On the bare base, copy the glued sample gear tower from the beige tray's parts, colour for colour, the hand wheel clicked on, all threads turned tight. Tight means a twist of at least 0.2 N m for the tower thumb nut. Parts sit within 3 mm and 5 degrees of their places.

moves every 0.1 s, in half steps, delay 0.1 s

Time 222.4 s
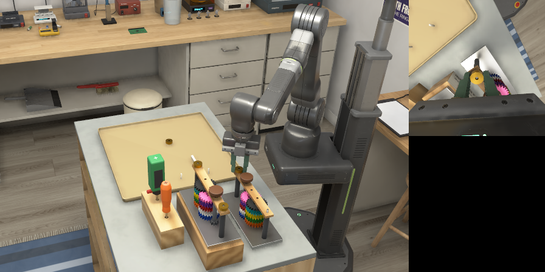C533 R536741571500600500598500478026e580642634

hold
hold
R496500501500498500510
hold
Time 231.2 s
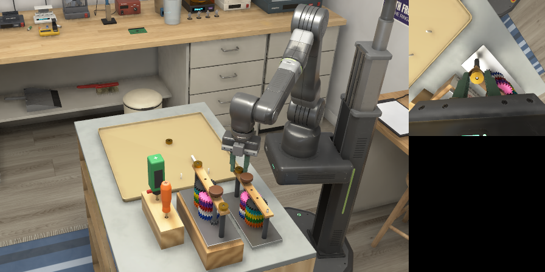C533 R535741571500600500596500472035e580642634

R498502500500498500500
R498502500500484500500
R498502500500468500500
R498502500500450500500
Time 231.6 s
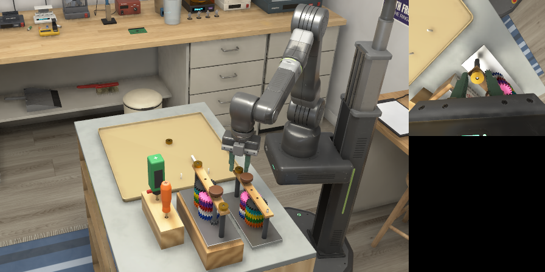C533 R535741571500600500597500477035e580641634

R498502500502434500500
R498502499502416500500
R498502499500404498500
R498500500500400498500
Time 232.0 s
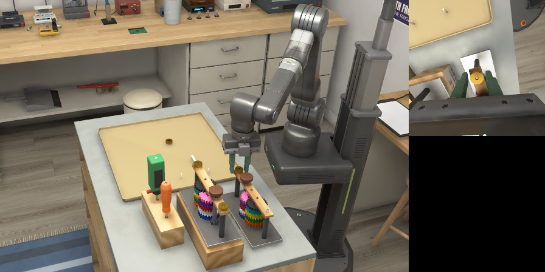C533 R535741571500600500597500526035e580642634

R496500501500398500500
R498502500500398500500
R498502500500398500500
R498502500500398500500
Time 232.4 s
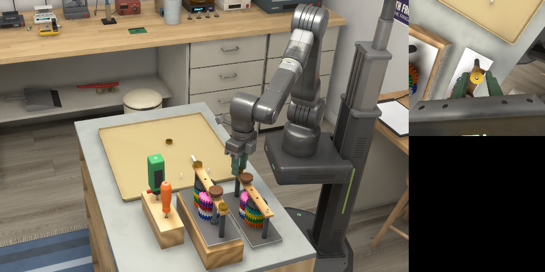C533 R536741571500600500551500586035e580642634

R496502501500398498500
R496502499500398498500
R498502499500400500500
R498502500500400500500
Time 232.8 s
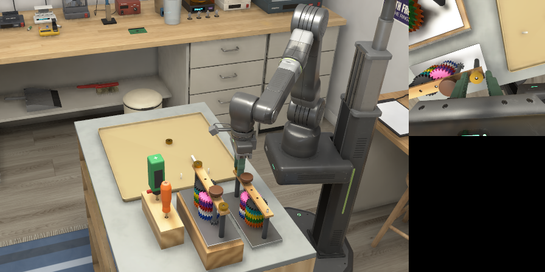C533 R535741571500600500475500597035e580642634

R498502500500398500500
R498502500500398500500
R498502500500398500500
R496502501500398500500
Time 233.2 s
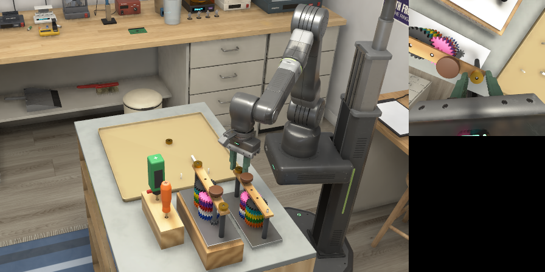C533 R536741571500600500414500552035e580642634

R496502501500398500500
R498502500500398500500
R498500500500398500500
R498500500500398500500
